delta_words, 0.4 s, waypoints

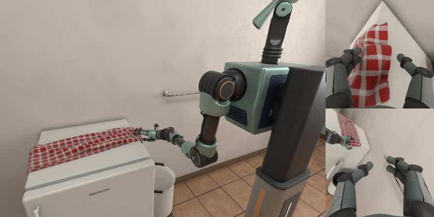R 376 282 1182, -97 17 14, -1 -69 72, 30, tips 0 -24 145, 12 23 147, -12 23 146. L -134 592 1037, -86 31 42, 48 78 40, 81, tips 0 49 145, 12 -48 147, -12 -52 147. Camera 1419, 1 35 94, 100 -4 0

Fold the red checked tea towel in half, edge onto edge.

R left 1 tipaway 0 open 1t500500500i500501499m500500500 L up 1 tipaway 0 close 3t500501500i500500500m500506500
